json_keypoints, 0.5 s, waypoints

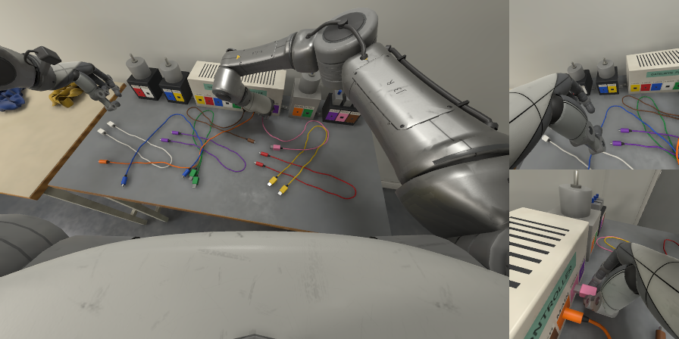R 672 -40 867, 43 -10 -90, -24 -97 0, 6, tips 16 33 134, 18 62 135, 7 49 68, -12 47 60. L 529 397 1047, 9 -33 -94, -96 -26 0, 13, tips 16 -30 122, 18 -72 123, 7 -47 80, -11 -43 71. Base. Head 0 62. Camera 120 3 1391, 47 0 -88, 0 -100 0
{"right": {"points": [621.4, -27.0, 975.3, 675.5, -26.8, 867.4, 669.3, -52.2, 867.5], "thumb": [15.7, 33.2, 133.9], "index": [17.9, 61.7, 135.3], "middle": [7.4, 49.2, 67.7], "ring": [-11.5, 47.0, 60.3]}, "left": {"points": [518.5, 436.7, 1160.0, 513.1, 392.5, 1047.3, 545.4, 401.3, 1047.3], "thumb": [16.3, -29.8, 122.4], "index": [17.7, -71.8, 123.1], "middle": [7.1, -47.2, 79.9], "ring": [-10.9, -43.4, 70.9]}, "base": [0.0, 0.0, 0.000], "head": [-0.001, 1.081]}

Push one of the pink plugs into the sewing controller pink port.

{"right": {"points": [624.2, -28.1, 973.8, 677.7, -30.9, 865.9, 672.9, -50.4, 865.9], "thumb": [11.7, 49.2, 128.9], "index": [20.0, 46.4, 129.3], "middle": [7.3, 49.2, 67.9], "ring": [-11.5, 46.9, 60.3]}, "left": {"points": [518.5, 436.7, 1159.8, 513.0, 392.4, 1047.2, 545.6, 401.3, 1047.1], "thumb": [16.5, -29.6, 121.8], "index": [17.3, -71.7, 123.1], "middle": [7.1, -47.3, 80.1], "ring": [-10.9, -43.4, 71.0]}, "base": [0.1, 0.0, 0.000]}
